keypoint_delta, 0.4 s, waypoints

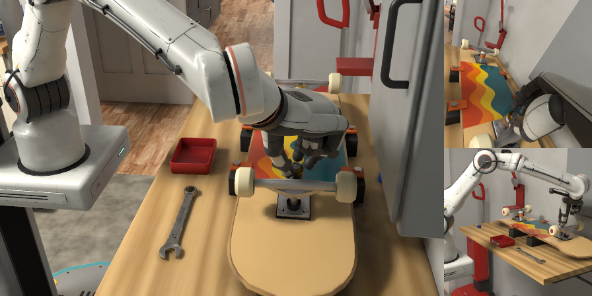R 109 432 696, 7 96 26, 78 -21 59, 17, tips 21 48 176, 33 85 177, 7 86 178, -15 61 79, -31 59 72. Base. Camera 573, -2 50 87, 100 4 0

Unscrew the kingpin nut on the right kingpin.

R496499507502497511509506468t501501500i500498500m500500500r501500500l500500500 B500500500
